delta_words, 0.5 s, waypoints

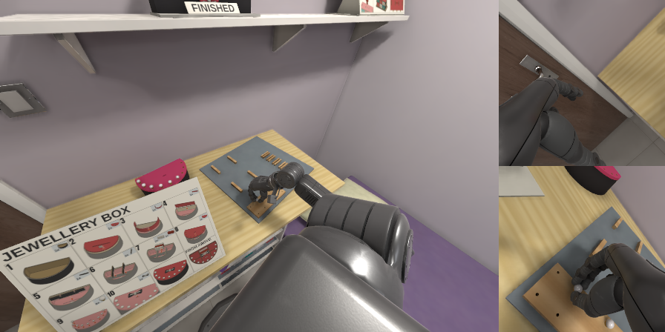R 46 594 408, 0 100 0, -87 0 49, 7, tips 15 35 124, 23 57 125, 7 58 125, -10 42 60, -22 41 55. L -736 348 83, 1 100 -1, 35 -1 -94, 96, tips 15 13 123, 23 -104 125, 6 -106 126, -10 -40 66, -21 -39 59. Base. Head -47 43. Camera 629, 1 70 72, 100 -2 0

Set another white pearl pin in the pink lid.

R left 51 up 48 away 16 tipaway 0 close 7t501504499i500497499m500499499r500500500l500500500 L right 0 tipaway 0t500500500i500498500m500500500l500500500 B500500500
